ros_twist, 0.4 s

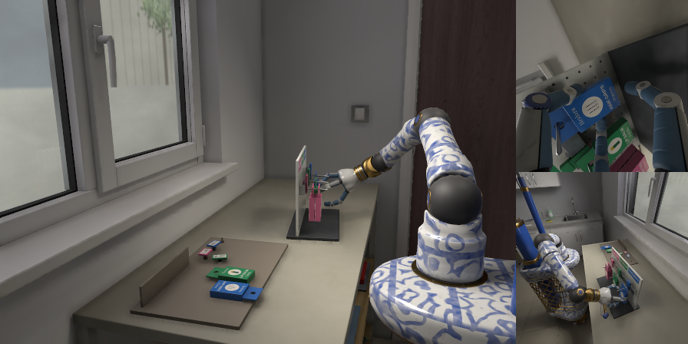R 453 -535 940, 86 8 -50, -39 74 -55, 67, tips 0 -40 147, 40 23 147, -34 18 147. Base. Camera 174 983 1351, 32 -92 -21, -95 -33 -2

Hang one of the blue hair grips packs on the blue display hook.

twist: {linear: {x: 0.002, y: 0.002, z: -0.008}, angular: {x: 0.03, y: -0.14, z: -0.01}}
gripper: {position: 0.051}
thumb: {thumb_x: 0.000, thumb_y: 0.000, thumb_z: 0.000}
index: {index_x: 0.000, index_y: 0.000, index_z: 0.000}
middle: {middle_x: 0.000, middle_y: 0.000, middle_z: 0.000}
cmd_vel: {linear: {x: 0.000, y: 0.000}, angular: {z: 0.000}}
